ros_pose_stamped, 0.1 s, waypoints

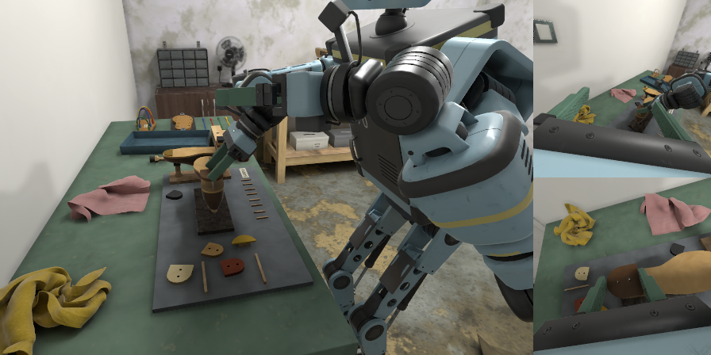R 528 29 176, 68 0 -73, 0 -100 0, 56. L 478 296 404, 61 -78 -17, -79 -59 -14, 110. Base. Camera 574 749 501, -22 -87 -44, -97 24 1
right_pose: {position: {x: 0.5277, y: 0.0291, z: 0.1755}, orientation: {x: -0.930, y: 0.000, z: -0.367, w: 0.001}}
right_gripper: {position: 0.0557}
left_pose: {position: {x: 0.4780, y: 0.2957, z: 0.4036}, orientation: {x: 0.662, y: -0.381, z: 0.598, w: 0.241}}
left_gripper: {position: 0.1100}
base: {forward: 0.0000, left: 0.0000, turn_left: 0.000}

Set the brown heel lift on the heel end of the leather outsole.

right_pose: {position: {x: 0.5274, y: 0.0300, z: 0.1681}, orientation: {x: -0.930, y: -0.002, z: -0.367, w: 0.002}}
right_gripper: {position: 0.0470}
left_pose: {position: {x: 0.4780, y: 0.2957, z: 0.4032}, orientation: {x: 0.664, y: -0.381, z: 0.597, w: 0.242}}
base: {forward: 0.0006, left: -0.0002, turn_left: 0.000}
